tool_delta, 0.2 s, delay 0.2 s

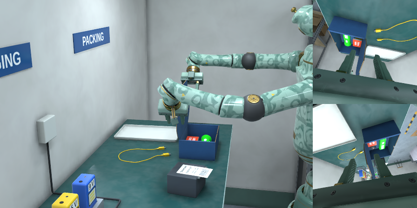R 163 465 1880, -15 76 -63, 97 -2 -26, 45. L 69 467 1463, 13 75 65, -98 -2 21, 45. Base. Camera 670, 0 26 97, 100 2 0

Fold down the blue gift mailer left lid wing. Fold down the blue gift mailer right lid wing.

R500497502499497494500 L500502501501498500500 B500500500
